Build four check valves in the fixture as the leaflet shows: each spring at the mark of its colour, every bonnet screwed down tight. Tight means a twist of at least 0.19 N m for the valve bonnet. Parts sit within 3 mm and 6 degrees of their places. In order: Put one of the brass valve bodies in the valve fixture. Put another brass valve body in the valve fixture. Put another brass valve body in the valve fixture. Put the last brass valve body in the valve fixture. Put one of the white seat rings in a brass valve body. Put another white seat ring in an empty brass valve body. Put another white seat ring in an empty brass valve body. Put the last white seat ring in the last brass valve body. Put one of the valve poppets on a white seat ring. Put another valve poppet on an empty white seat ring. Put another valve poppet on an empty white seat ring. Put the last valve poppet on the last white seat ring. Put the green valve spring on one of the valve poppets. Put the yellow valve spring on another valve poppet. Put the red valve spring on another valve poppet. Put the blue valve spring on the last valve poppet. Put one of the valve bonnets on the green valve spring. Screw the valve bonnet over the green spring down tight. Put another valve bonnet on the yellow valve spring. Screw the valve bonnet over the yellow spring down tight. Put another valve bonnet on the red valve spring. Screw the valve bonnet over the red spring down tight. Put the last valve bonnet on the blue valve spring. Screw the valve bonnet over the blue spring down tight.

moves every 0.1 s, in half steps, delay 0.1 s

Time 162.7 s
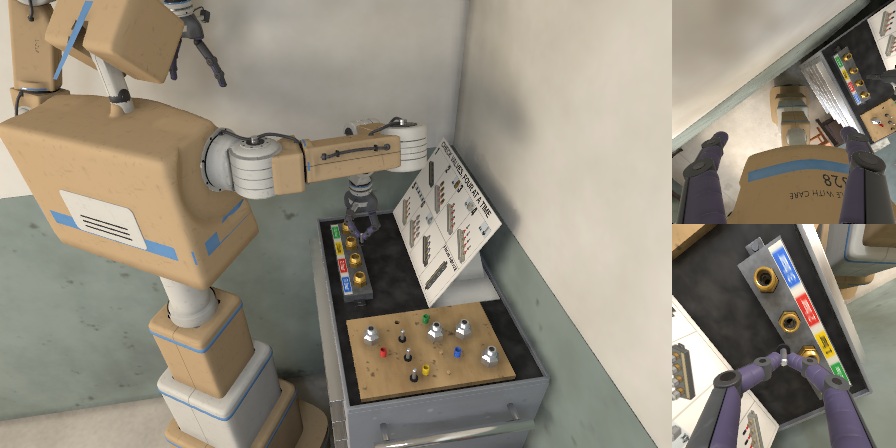C538 R503705498500600500409500542004t500490646i500510647e524612453 L407599527500600500591500458126t500575646i500426647e347536501

R464500602
R466502595503500500500
R469504583
R478506561
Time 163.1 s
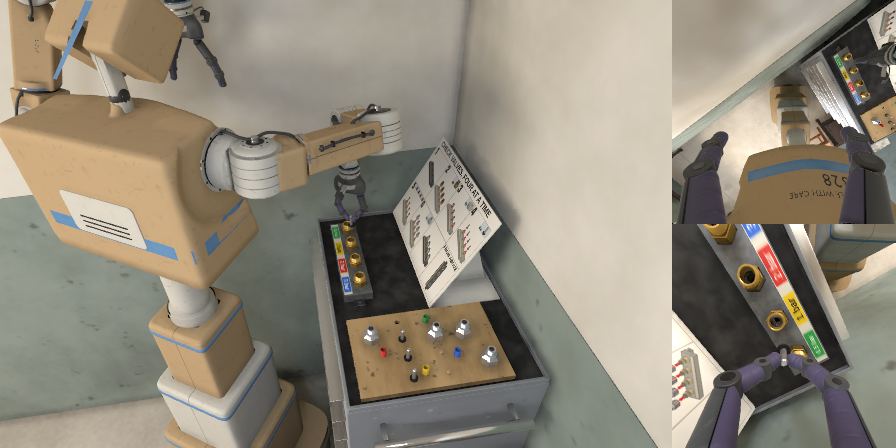C538 R496705519499600500409499542004t500490646i500510647e514613472 L407599527500600500591500458126t500575646i500426647e347536500

R484508539
R490508520
R495508506
R497504500
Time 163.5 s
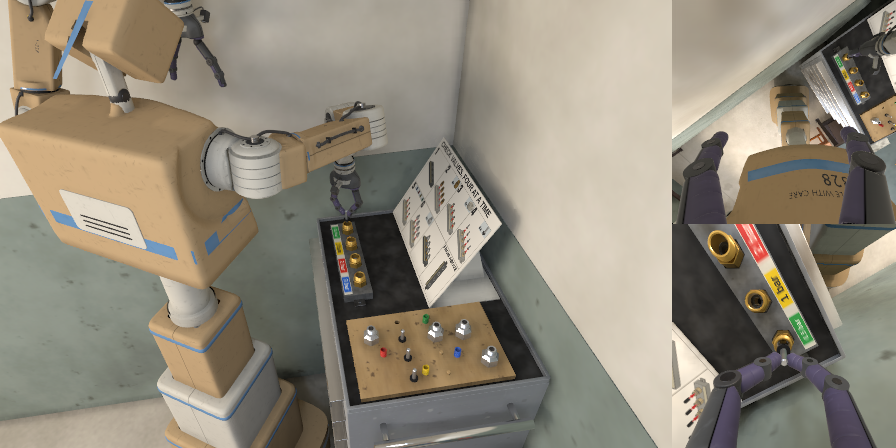C538 R494708527499600500409499542004t500490646i500510647e507615480 L407599527500600500591500458126t500575646i500426647e347536500

R498500497
hold
hold
R496506498
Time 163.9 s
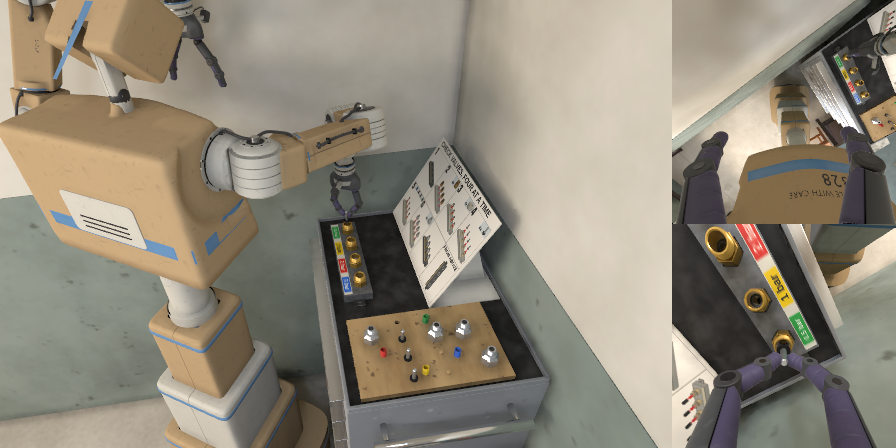C538 R494708527499600501409499542004t500490646i500510647e506616480 L407599526500600500591500458126t500575646i500426647e347536500

R498514497
R498516497501500502500
R497512500
R497514500500500500500
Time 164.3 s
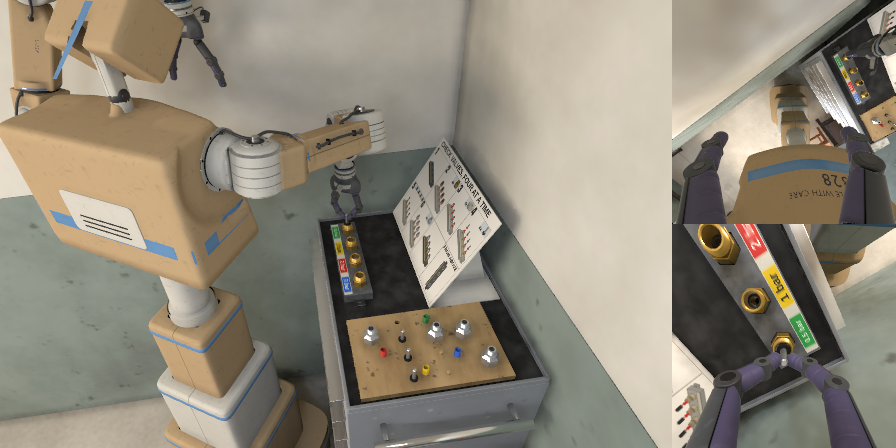C538 R494712527498600501409498542004t500490646i500510647e506617480 L407599527500600500591500458126t500575646i500426647e347536500

R498516497
R498512497
R497506500t500508497i500488495
Rt500503499i500496498
